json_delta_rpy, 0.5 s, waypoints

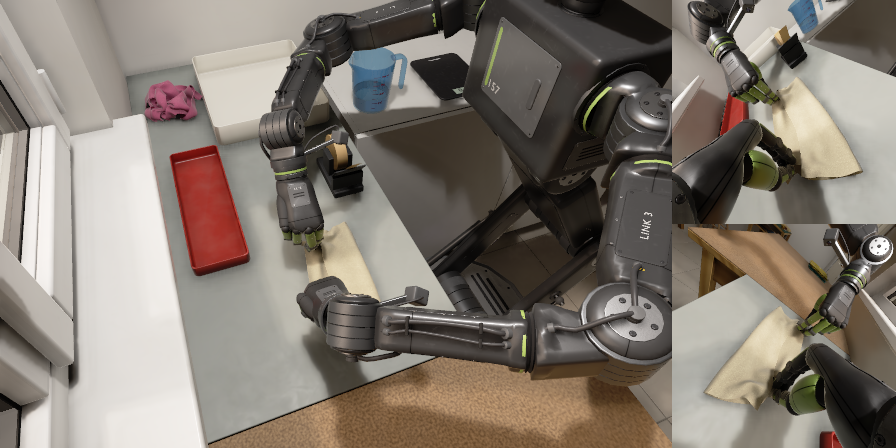R 490 22 36, 0 1 -100, 5 100 1, 0, tips 15 37 125, 23 49 125, 8 49 126, -10 43 56, -22 42 51. L 506 197 37, 0 -2 -100, -2 100 -1, 0, tips 15 -38 125, 24 -49 125, 6 -50 125, -10 -42 56, -22 -42 51. Base. Camera 638 548 743, -23 -60 -77, -94 35 1

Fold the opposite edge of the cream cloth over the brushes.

{"right": {"position": {"x": -18.9, "y": 0.6, "z": 12.9}, "rotation": {"roll": -0.5, "pitch": -8.8, "yaw": 0.1}, "thumb": {"thumb_x": 1.4, "thumb_y": 20.8, "thumb_z": -7.8}, "index": {"index_x": -2.0, "index_y": -6.7, "index_z": -3.5}, "middle": {"middle_x": -2.7, "middle_y": -10.8, "middle_z": -6.1}, "ring": {"ring_x": -0.1, "ring_y": 0.2, "ring_z": -0.2}, "little": {"little_x": 0.4, "little_y": -0.1, "little_z": 0.3}}, "left": {"position": {"x": -17.7, "y": 0.4, "z": 12.4}, "rotation": {"roll": 0.2, "pitch": -8.6, "yaw": 0.1}, "grip": 0.01, "thumb": {"thumb_x": 1.6, "thumb_y": -19.6, "thumb_z": -7.5}, "index": {"index_x": -3.2, "index_y": 8.6, "index_z": -3.8}, "middle": {"middle_x": -0.9, "middle_y": 8.4, "middle_z": -4.5}, "ring": {"ring_x": -0.1, "ring_y": 0.2, "ring_z": -0.1}, "little": {"little_x": 0.6, "little_y": 0.7, "little_z": 0.2}}, "base": {"forward": -0.2, "left": 0.1, "turn_left": 0.0}}
